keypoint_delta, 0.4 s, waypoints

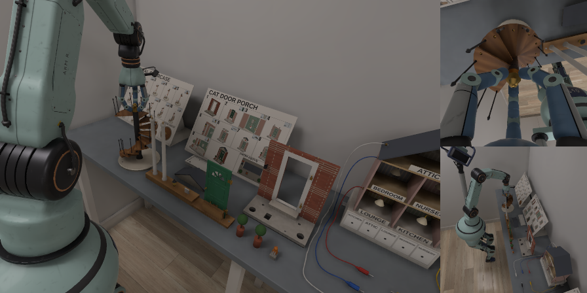R -280 379 846, 0 100 0, 20 0 -98, 19, tips 0 -18 146, 15 9 147, -16 9 147. Base. Camera 1418, 5 52 85, 100 -10 0

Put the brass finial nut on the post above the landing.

R501502501497500512503500486t500493500i507504500m493504499
